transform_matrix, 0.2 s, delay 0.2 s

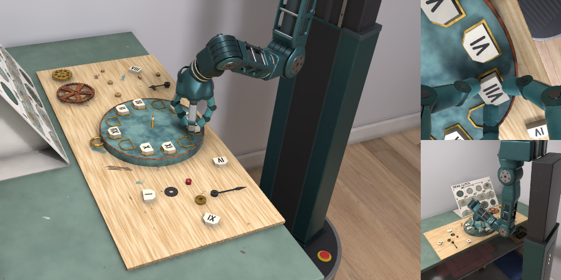R 361 -63 55, 0 0 -100, -21 98 0, 26, tips 0 -22 152, 20 11 153, -17 10 153. Base. Camera 1219 749 889, -61 -53 -60, -70 71 9
matrix: -0.978 -0.210 -0.001 0.361 -0.210 0.978 0.000 -0.063 0.001 0.000 -1.000 0.055; gripper: 0.026; thumb: 0.000 -0.022 0.152; index: 0.020 0.011 0.153; middle: -0.017 0.010 0.153
base: 0.000 0.000 0.000

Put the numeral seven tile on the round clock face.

matrix: -0.980 -0.197 -0.002 0.362 -0.197 0.980 0.000 -0.063 0.002 0.001 -1.000 0.047; gripper: 0.011; thumb: 0.000 -0.018 0.150; index: 0.014 0.006 0.150; middle: -0.010 0.005 0.149
